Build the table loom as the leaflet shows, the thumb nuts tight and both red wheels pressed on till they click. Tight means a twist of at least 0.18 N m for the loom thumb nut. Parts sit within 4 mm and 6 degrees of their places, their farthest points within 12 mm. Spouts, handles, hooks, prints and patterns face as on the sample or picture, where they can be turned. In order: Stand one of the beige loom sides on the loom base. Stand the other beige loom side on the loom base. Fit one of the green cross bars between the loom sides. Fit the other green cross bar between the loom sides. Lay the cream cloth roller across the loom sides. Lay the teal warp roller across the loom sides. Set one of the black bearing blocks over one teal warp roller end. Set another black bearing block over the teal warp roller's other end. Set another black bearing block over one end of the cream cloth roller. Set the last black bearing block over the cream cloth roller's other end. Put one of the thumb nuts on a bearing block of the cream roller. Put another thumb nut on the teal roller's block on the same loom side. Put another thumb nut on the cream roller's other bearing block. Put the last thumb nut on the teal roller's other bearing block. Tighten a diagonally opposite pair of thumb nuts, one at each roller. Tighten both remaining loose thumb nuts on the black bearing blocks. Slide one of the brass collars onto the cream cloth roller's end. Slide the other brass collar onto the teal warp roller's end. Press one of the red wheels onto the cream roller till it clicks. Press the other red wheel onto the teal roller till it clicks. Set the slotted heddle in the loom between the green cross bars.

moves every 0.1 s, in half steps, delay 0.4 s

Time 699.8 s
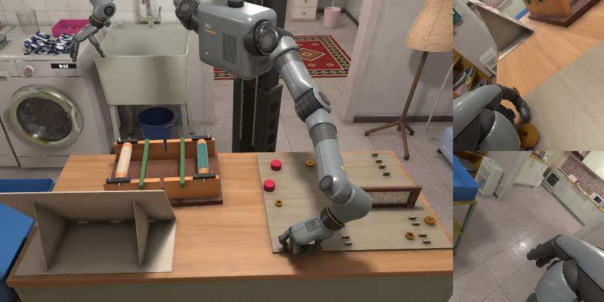C537 R352652626499600500407499463096t517487622i529606623m506607625r482607621e434572693 L556707416501600499599499513025t517482608i527425609m506456575r487460567e569640501

Lt501497499i500503500
Lt501495500i500505500
hold
Lt500497500i500505500
Lt500498500i500505500
hold
Lt500498500i500505500
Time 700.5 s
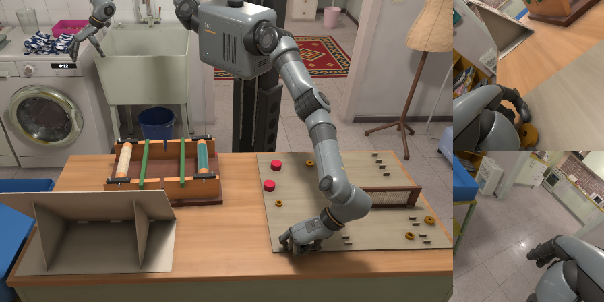C537 R352652626499600500407499463096t517487622i529606623m506607625r482607621e434572693 L555707416501600499599499513020t517479607i526428609m506456575r487460567e569640501

Lt500497500i500504500
Lt500498500i500500501
Lt500498499i500502499m500500499r500500499
Lt501495498i500505497m500500497r500500497
Lt501492497i500508496
